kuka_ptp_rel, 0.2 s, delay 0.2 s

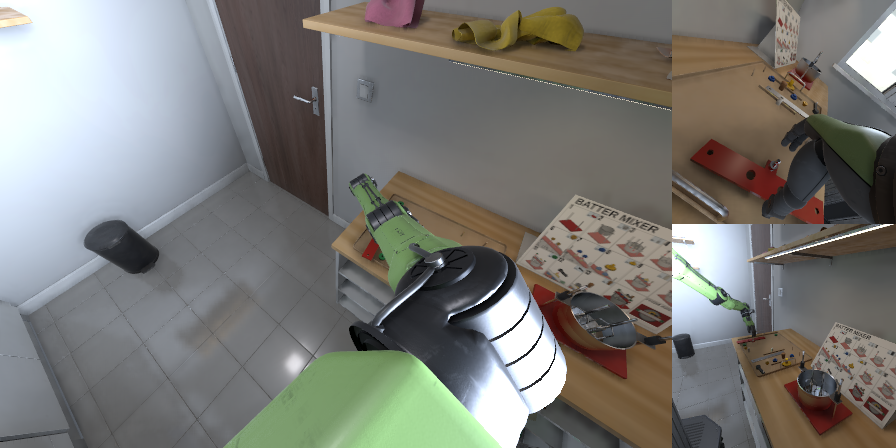R joints 37 32 28 -98 135, 385 -535 73, -2 0 -100, -96 -29 2, 81, tips 15 -1 124, 24 94 125, 6 95 125, -10 40 66. Torso joints 854. Base. Head -41 53. Camera 107 -49 801, 46 -40 -80, -65 -76 0

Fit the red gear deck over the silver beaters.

PTP_REL {A1 -0.20, A2 -0.12, A3 -0.32, A4 1.00, A5 0.00}
GRIP(66.3)
SET_thumb({thumb_x 0.0, thumb_y 1.1, thumb_z -0.4})
SET_middle({middle_x 0.3, middle_y -1.0, middle_z 0.0})
